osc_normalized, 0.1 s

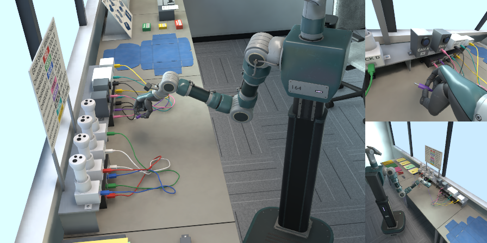R 132 -663 120, 39 -13 -91, -33 -95 -1, 0, tips 18 35 105, 19 56 107, 7 45 62, -10 43 55, -22 41 51. Base. Camera 1439 216 1168, -73 -38 -57, -43 90 -5

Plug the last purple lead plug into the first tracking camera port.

[-0.037, -0.070, 0.009, 0.003, 0.008, -0.176, 1.00, 0.003, 0.007, -0.007, 0.001, -0.004, -0.007, 0.000, 0.000, 0.000, 0.000, 0.000, 0.000, 0.000, 0.000, 0.000, 0.000, 0.000, 0.000]
